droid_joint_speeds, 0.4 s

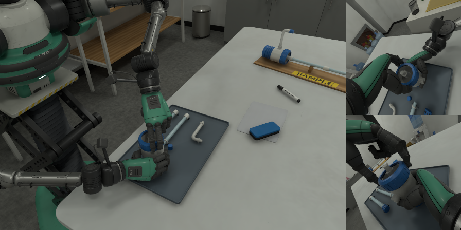R joints 22 25 -35 89 96 -33 4, 491 34 52, -17 93 -33, 98 19 2, 43, tips 15 17 123, 21 76 124, 4 75 125, -12 80 121, -27 83 109. L joints 104 39 -111 108 68 -40 39, 497 18 128, -4 -2 -100, -74 67 1, 67, tips 15 -7 125, 24 -90 126, 5 -87 125, -10 -41 56, -22 -42 51. Torso joints 231. Base. Camera 858 -426 667, -42 66 -63, 86 51 -4

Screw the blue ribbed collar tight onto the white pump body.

[0.00, 0.00, 0.00, 0.01, -0.01, 0.00, 0.01, 0.70, 0.000, 0.000, 0.000, 0.000, 0.000, 0.000, 0.000, 0.000, 0.000, 0.000, 0.000, 0.000, 0.000, 0.000, 0.000, -0.28, -0.07, 0.33, -0.54, 1.52, -0.21, -2.65, 0.46, 0.000, 0.000, 0.000, 0.000, 0.000, 0.000, 0.000, 0.000, 0.000, 0.001, -0.004, -0.001, 0.000, 0.000, 0.000, -0.002, 0.000, 0.000, 0.000]
